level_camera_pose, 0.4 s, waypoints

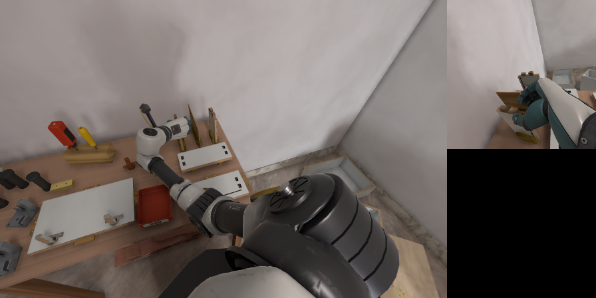R -196 529 629, -26 54 80, 94 -6 34, 26, tips 15 25 125, 21 66 126, 4 67 125, -12 67 122, -28 70 109. Base. Head -49 48. Camera 723, 0 75 67, 100 0 0
R451632407474554580594494534026t500500500i500500500m500500500r500500500l500500500 B500500500 E500500

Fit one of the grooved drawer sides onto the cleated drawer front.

R449638412474554580594494534014t501510497i500495498m500497499l500498500
